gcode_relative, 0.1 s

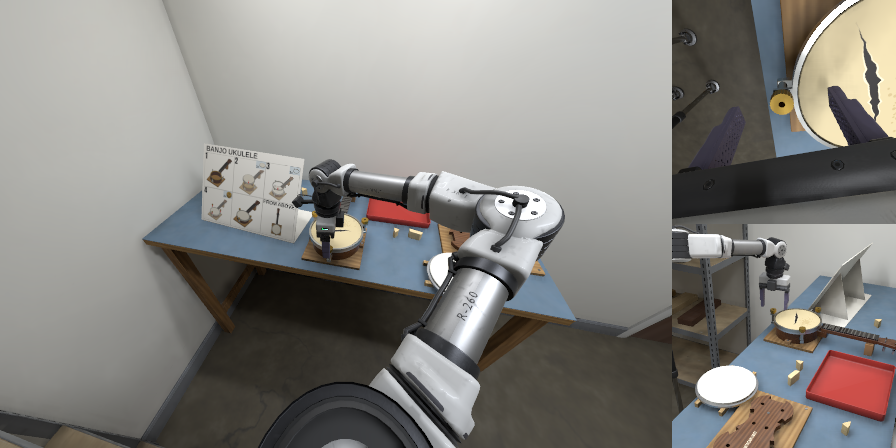R 719 75 111, -1 0 -100, 100 1 -1, 83. Base. Camera 254 8 598, 75 7 -66, 9 -100 0

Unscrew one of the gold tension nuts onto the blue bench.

G91 G1 X-1.2 Y0.4 Z-6.6 A-0.1 B0.0 C-0.4 S50.0
